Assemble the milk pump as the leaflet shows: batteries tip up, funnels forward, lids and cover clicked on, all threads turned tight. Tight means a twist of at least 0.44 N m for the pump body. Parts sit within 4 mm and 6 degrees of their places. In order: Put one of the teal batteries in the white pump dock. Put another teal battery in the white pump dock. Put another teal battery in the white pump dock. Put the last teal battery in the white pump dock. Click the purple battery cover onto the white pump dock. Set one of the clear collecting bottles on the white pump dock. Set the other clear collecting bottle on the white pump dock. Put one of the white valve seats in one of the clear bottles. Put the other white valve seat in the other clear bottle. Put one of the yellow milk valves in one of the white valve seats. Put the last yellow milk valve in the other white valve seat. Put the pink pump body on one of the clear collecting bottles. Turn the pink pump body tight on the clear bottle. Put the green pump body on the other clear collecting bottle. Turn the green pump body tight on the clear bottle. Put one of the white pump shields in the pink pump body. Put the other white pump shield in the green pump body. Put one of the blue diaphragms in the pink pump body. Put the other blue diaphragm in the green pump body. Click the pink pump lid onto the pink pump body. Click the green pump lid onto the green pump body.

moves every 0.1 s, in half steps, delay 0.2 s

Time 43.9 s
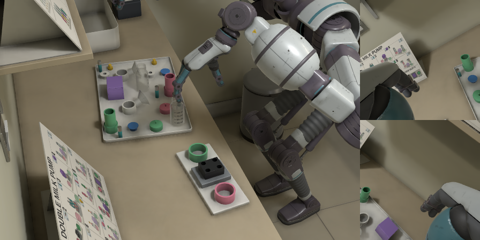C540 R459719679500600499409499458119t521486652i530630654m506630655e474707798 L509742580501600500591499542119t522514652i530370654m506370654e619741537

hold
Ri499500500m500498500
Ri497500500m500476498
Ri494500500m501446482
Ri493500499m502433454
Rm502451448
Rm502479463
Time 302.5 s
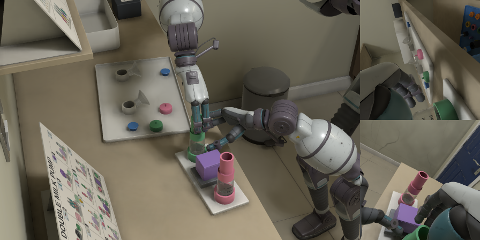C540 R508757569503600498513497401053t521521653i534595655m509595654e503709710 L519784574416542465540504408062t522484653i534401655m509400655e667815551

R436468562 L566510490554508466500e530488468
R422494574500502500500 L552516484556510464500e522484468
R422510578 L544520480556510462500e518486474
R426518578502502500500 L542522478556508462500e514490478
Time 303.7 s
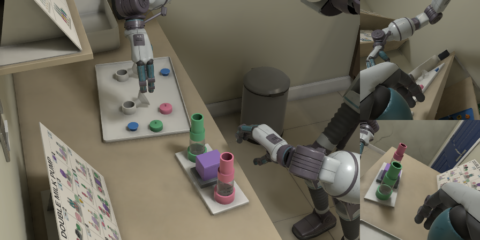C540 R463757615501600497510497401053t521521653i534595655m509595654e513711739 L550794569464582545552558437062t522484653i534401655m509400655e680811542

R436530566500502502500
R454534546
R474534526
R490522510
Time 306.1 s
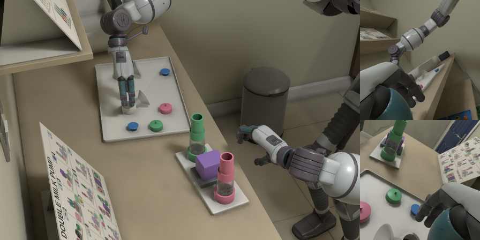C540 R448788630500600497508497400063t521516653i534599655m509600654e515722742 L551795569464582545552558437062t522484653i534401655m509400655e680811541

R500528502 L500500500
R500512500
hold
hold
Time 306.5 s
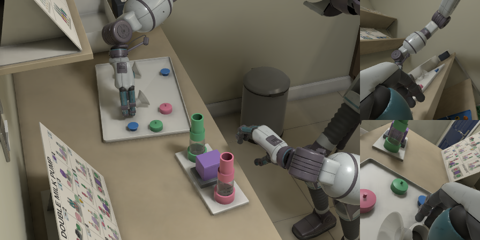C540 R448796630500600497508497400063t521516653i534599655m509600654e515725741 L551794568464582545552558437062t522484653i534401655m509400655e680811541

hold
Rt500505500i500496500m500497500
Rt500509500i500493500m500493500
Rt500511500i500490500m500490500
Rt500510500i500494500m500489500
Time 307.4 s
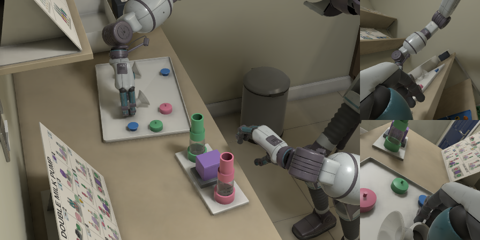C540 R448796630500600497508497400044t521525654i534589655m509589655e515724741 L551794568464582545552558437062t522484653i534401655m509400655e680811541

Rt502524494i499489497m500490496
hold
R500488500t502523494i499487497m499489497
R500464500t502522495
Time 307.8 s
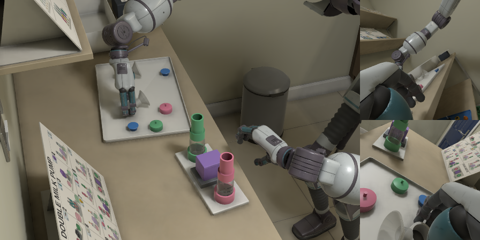C540 R448796630500600497508497400040t521528653i534589654m509588654e515724741 L551794568464582545552558437062t522484653i534401655m509400655e680811541

R506436492
R516416478e496464502
R530412458500502500500
R544424440
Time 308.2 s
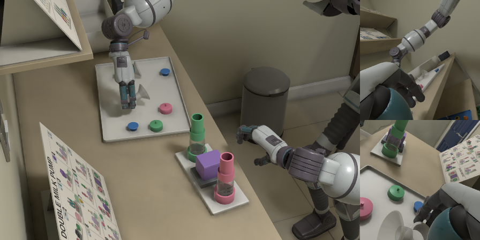C540 R450784628500600497508497400040t521528653i534589654m508588654e515720742 L550794569464582545552558437062t522484653i534401655m509400655e680811541

R554440428502502498500
R556448424500504500500e486478476
R556454422500504500500e484478470
R558456420e482484462
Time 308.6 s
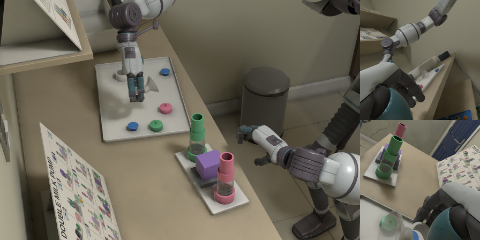C540 R460769614500600497506498400040t521528653i534589654m508588654e513715738 L550795568464582545552558437062t522484653i534401655m509400655e680811541

R560458418498502500500e482484460
R560458418498504500500e482480458
R560460420e482480454
R560458420500504500500e482480450
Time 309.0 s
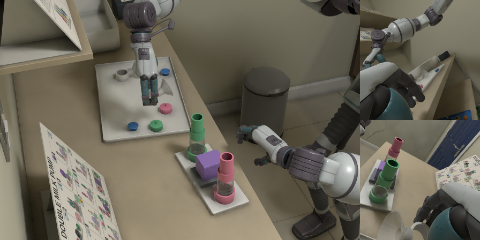C540 R473760596500600497503497400040t521528653i534589654m508588654e509711730 L551795568464582545552558437062t522484653i534401655m509400655e680811541

R558458420e482480444
R558458420500502500500e482478438
R558456420498504500500e484476438
R560458420e486476434
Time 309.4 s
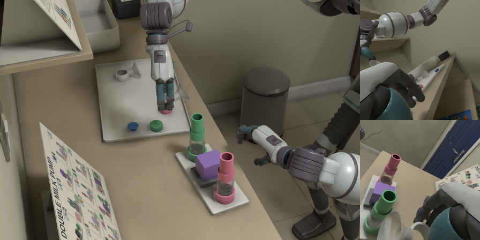C540 R486751579500600498501498400040t521528653i534589654m508588654e505706717 L551794568464582545552558437062t522484653i534401655m509400655e680811541

R560458420498502500500e488474430
R560460420500504500500e490472426
R558460420500504500500e492470424
R558458418e496468422
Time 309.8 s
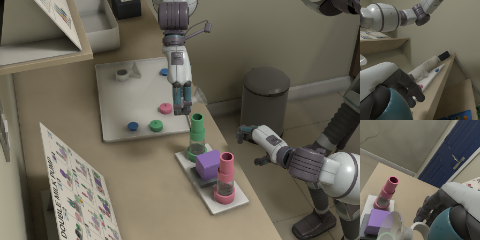C540 R499742561500600497498497400040t521528653i534589654m508588654e502700702 L551794569464582545552558437062t522484653i534401655m509400655e680811541

R558458420498502500500
R560458420498504500500
R562470420500504500500e504474416
R562474414500504502500e510468408
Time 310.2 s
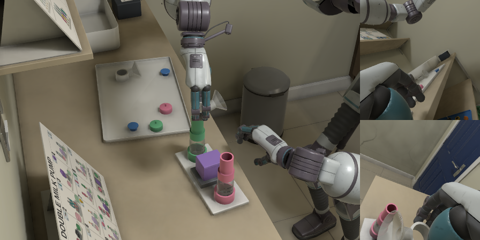C540 R512733544500600497496497400040t521528653i534589654m508588654e501694685 L551795568464582545552558437062t522484653i534401655m509400655e680810542

R558504420e510488420
R550534434498502500500e510504432
R532576460
R512580482
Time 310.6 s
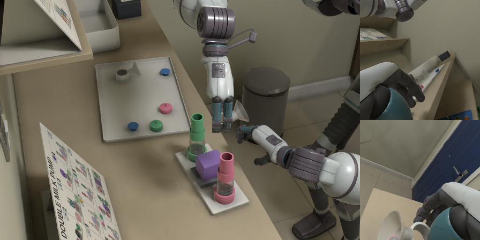C540 R525734527500600498494498400040t521528653i534589654m508588654e503691667 L551795568464582545552558437062t522484653i534401655m509401655e680811541

R502582498
R500562502e498526502
R500538502e498512506
Re500504500
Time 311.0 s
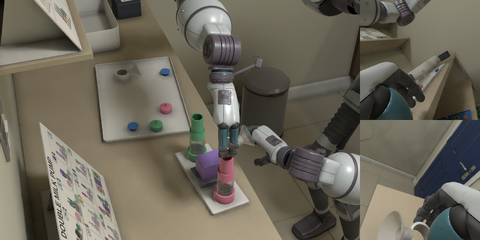C540 R527750524500600498494498400040t521528653i534589654m508588654e503699664 L550795569464582545552558437062t522484653i534401655m509400655e680811541

hold
hold
hold
Rt501523494
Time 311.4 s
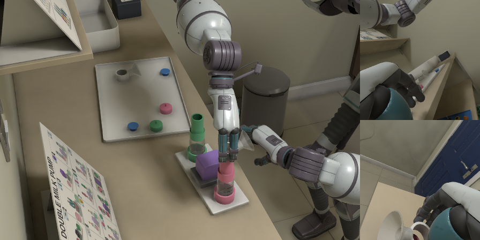C540 R527751524500600497494497400040t521528653i534589654m508588654e503699665 L551794568464582545552558437062t522484653i534401655m509401655e680811542

R500500500
R500502500500500502500
R500504502502500502500
R500506502
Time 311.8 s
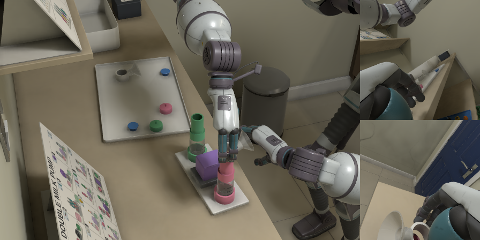C540 R527752524500600497494497400040t521528653i534589654m508588654e503699665 L551794568464582545552558437062t522484653i534401655m509401655e680811542

R500506500502500500500
R500508500502500500500
R500510500
R500512502
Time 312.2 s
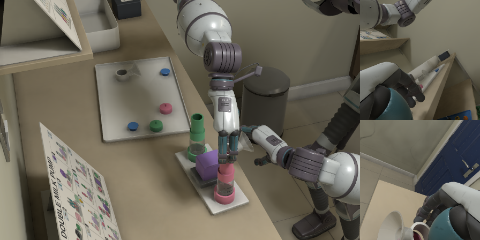C540 R527753525499600499494499400040t521528653i534589654m508588654e503699664 L551794568464582545552558437062t522484653i534401655m509401655e680811542

R500500500
hold
hold
hold
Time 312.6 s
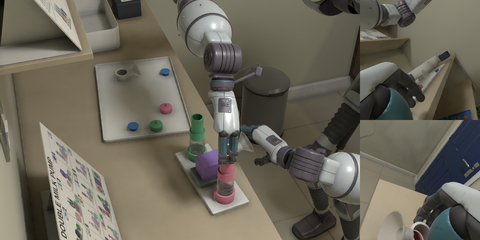C540 R527753525499600499494499400040t520528653i534589654m508588654e503700664 L551794569464582545552558437062t522484653i534401655m509400655e680811542

hold
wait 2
R500494500
R500488500
R500490500
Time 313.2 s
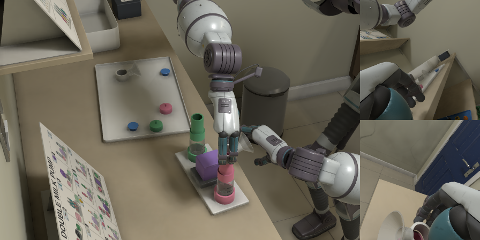C540 R527753525499600499494499400040t520528653i534589654m508588654e503700664 L551794568464582545552558437062t522484653i534401655m509400655e680811542

hold
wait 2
R500500502500502498500
R502504502498504498500
R502508502
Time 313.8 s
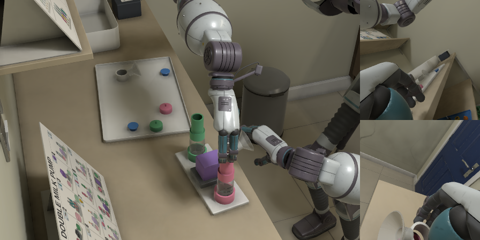C540 R527752525499600499494499400040t520528653i534589654m508588654e503699664 L551794568464582545552558437062t522484653i534401655m509400655e680811542

R500510502
R500510500
R500512500
R500512500t503523494i498487497m500489497
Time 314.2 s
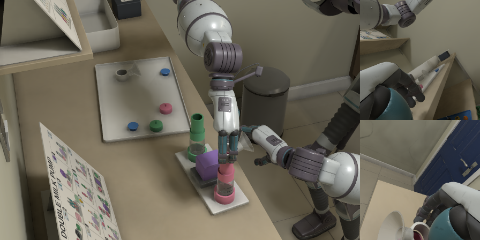C540 R527754525500600498492498400040t520528653i534589654m508588654e503701665 L551794568464582545552558437062t522484653i534401655m509400655e680811542

R500512500
R500510500
R500510500
R500510500
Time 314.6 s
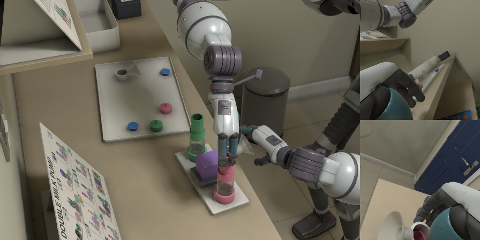C540 R527756525500600498492498400040t521528653i534589654m509588654e503702665 L551794568464582545552558437062t522484653i534401655m509401655e680811542

R502512500
R502510500
R500510500
R500512500
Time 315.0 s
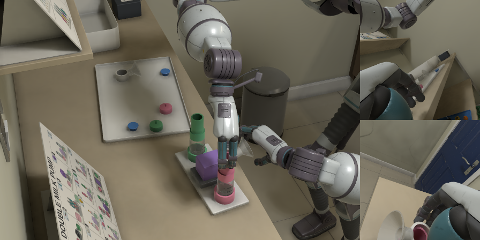C540 R527759525500600498492498400040t521528653i534589654m509588654e503704665 L551794568464582545552558437062t522484653i534401655m509400655e680811542

R500512500
R500510500e500500500
R500510500e500498500
R500510500
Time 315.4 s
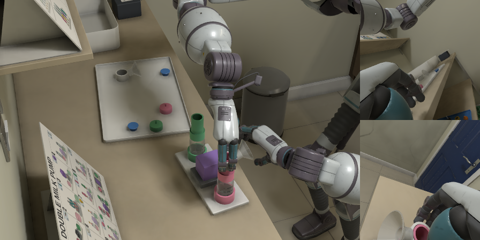C540 R527761525500600498492498400040t521528653i534589654m509588654e503705665 L551794568464582545552558437062t522484653i534401655m509400655e680811542

R500512500
R500512500
R500512500
R500510500
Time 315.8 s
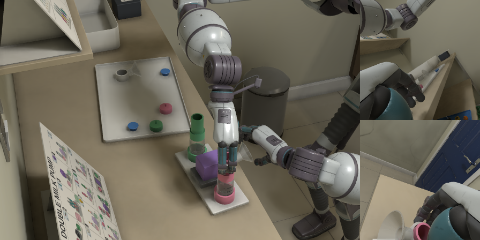C540 R527764525500600498492498400040t521528653i534589654m509588654e503706665 L551794568464582545552558437062t522484653i534401655m509400655e680811542

R500510500
hold
hold
hold
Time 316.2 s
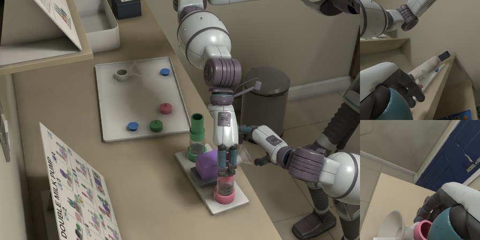C540 R527766525500600498492498400040t521528653i534589654m509588654e503707665 L551794568464582545552558437062t522484653i534401655m509400655e680811542

Rt501512498i499493499m500495499
Rt500501500i500499500m500499500
Rt500499500i500501500m500501500
hold
Rt500500499i500501500m500501500
Ri500501500m500501500
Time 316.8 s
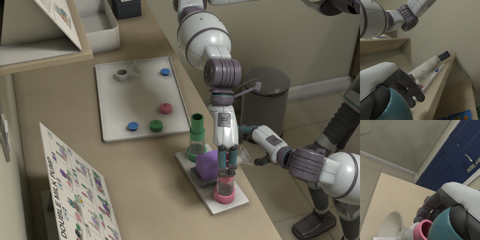C540 R527766525500600498492498400043t521526653i534590655m509589654e503707665 L551794568464582545552558437062t522484653i534401655m509400655e680811542

Rt500496500i500505500m500505500
Rt500491501i500509500m500510500
Ri500507500m500508500
Rt501495500i500503500m500504500
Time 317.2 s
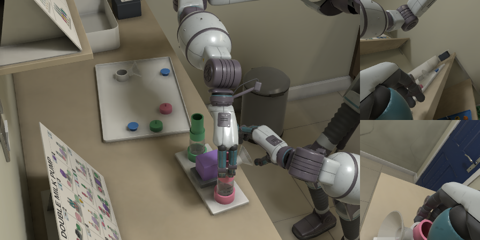C540 R527766525500600498492498400049t521524653i534593655m509593654e503707665 L551794568464582545552558437062t522484653i534401655m509400655e680811542

Rt501499500
hold
R500486500
R500462500
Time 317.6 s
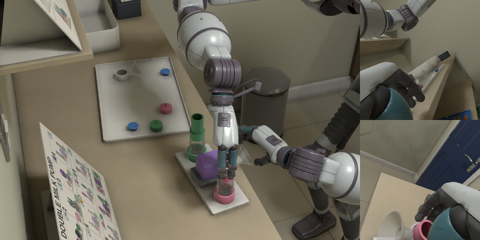C540 R527766525500600498492498400061t521517653i534598655m509599654e503707665 L551794568464582545552558437062t522484653i534401655m509400655e680811542

R494438512e498464512
R482422532e494458536
R468428556500500498500e492464558
R454456580e490484586
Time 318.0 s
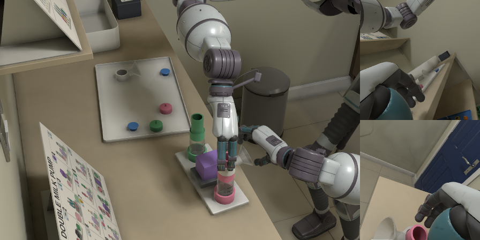C540 R525754528500600498492498400061t522517653i534598655m509599654e502700668 L551794568464582545552558437062t522484653i534401655m509401655e680811542

R446482594e492498598
R444500600e496506602
R444506598e500510604
R444510598e506510600
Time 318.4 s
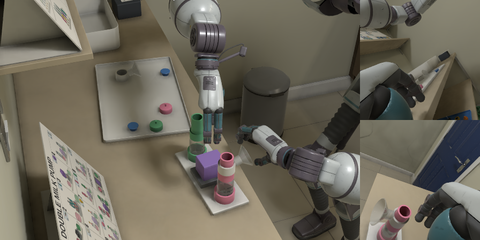C540 R515748547500600498492498400061t522517653i534598655m509599654e501699688 L550794569464582545552558437062t522484653i534401655m509400655e680811542

R446510598e510510600
R446508596e514510598
R446516598e516514590
R442508596e520508588
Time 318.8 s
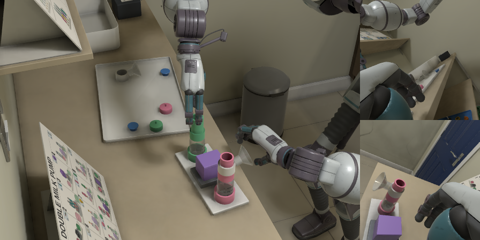C540 R503750568500600498492498400061t522517653i534598655m509599654e503701710 L551795568464582545552558437062t522484653i534401655m509401655e680811542

R444508596e524510586
R446506596500502500500e528508584
R446510598e530508578
R446512598e532510576
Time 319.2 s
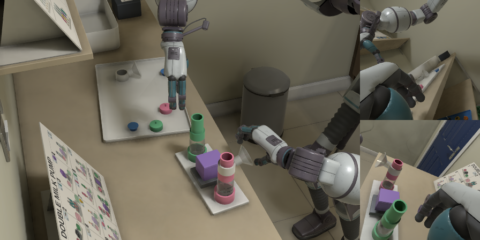C540 R490752589500600497491497400061t522517653i534598655m509599654e508703730 L550794568464582545552558437062t522484653i534401655m509400655e680811541

R444510596e532508570
R444510596e532506564
R444510596e534506562
R444508596e532504554
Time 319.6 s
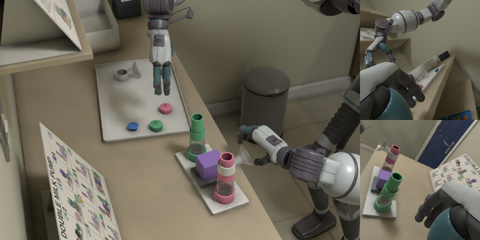C540 R478754611500600497491497400061t522517653i534598655m509599654e516705745 L551795568464582545552558437062t522484653i534401655m509401655e680811541

R444510598e532504550
R444510598500500500500e532504548
R444510596e530502542
R446512596e528502538
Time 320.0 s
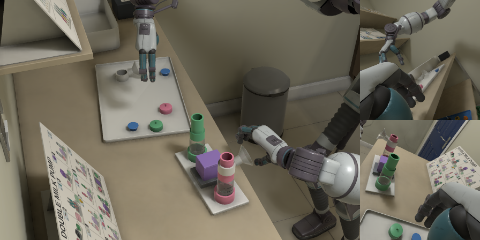C540 R466756632500600497491497400061t522517653i534598655m509599654e523706757 L551794568464582545552558437062t522484653i534401655m509400655e680811542

R444508596e524498532
R444510598
R444508596
R446510596
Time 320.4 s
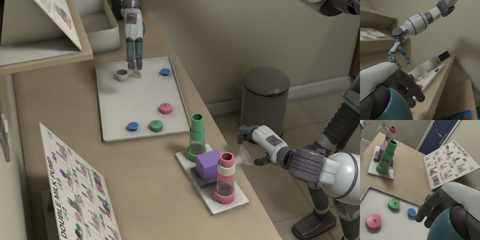C540 R454758653500600497491497400061t522517653i534598655m509599654e529707764 L551794568464582545552558437062t522484653i534401655m509400655e680811541

R446512594
R448516590
R458522572e504500504
R472530548e506502504
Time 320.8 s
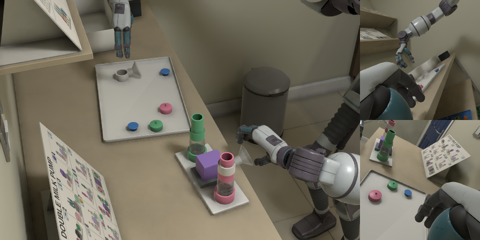C540 R442761674500600497491497400061t522517653i534598655m509599654e532708768 L551794568464582545552558437062t522484653i534401655m509400655e680811541

R486526524e500502500
R496516510
hold
hold
